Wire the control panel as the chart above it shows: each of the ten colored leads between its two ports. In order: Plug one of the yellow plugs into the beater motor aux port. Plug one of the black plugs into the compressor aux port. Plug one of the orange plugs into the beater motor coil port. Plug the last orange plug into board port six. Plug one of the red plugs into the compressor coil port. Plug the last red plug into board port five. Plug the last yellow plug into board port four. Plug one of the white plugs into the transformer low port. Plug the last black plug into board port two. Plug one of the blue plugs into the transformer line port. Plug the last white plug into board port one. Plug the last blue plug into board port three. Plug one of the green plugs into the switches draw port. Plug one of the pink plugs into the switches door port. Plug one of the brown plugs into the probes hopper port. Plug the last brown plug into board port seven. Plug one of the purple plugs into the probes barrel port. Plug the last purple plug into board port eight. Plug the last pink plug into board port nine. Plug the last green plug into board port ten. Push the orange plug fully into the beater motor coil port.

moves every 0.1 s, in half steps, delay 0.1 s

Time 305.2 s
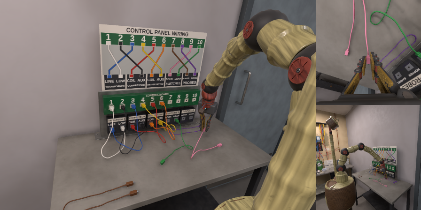C524 R573628479510598519410501544013e574495384

R404476507500434500500
R403486514500434500500
R404496520500436502500
R407508525500436502500
R410514529500436502500
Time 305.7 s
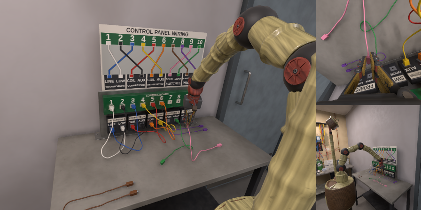C524 R550626482499598521400501493013e567495384

R420518529500450502500
R437518524502468502500
R455512518502482502500
R470508512500490502500
R481504509500496502500
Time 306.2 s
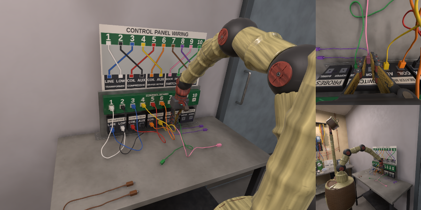C524 R532630489492598520408501460013e560502390

R491504504
R496500503
hold
hold
R502496498
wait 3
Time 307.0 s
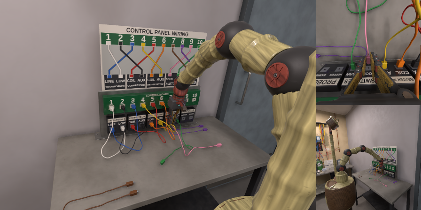C524 R530632490491598520409500460013e559504392

hold
hold
R506496499
hold
R504496499
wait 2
R500496500
R500496502
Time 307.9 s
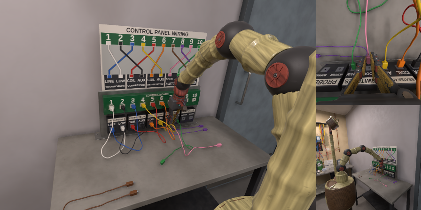C524 R530631490491598520409500460013e559504392

R499496506500498502500
R499496508
R499496506
R499496504
hold
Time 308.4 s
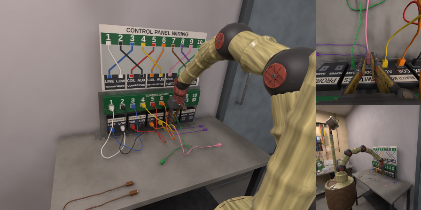C524 R530631492491598519409499459013e559506393

hold
hold
R502496498502498502500
R500496500504498501500
R498496500504498501500
R496496503
